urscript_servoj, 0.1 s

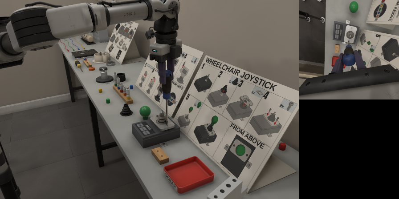R joints 87 108 -89 88 108 -91 76, 655 -364 240, 1 1 -100, 96 26 1, 31. Torso joints 654. Base. Camera 172 -988 541, 50 75 -43, 82 -57 -4
servoj([1.5188, 1.8822, -1.5616, 1.5377, 1.8878, -1.5828, 1.3287])
rq_move(183)
set_torso([0.654])
set_base([0.000, 0.000, 0.0000])

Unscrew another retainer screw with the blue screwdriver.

servoj([1.5196, 1.8983, -1.5809, 1.5411, 1.9002, -1.5625, 1.7098])
rq_move(203)
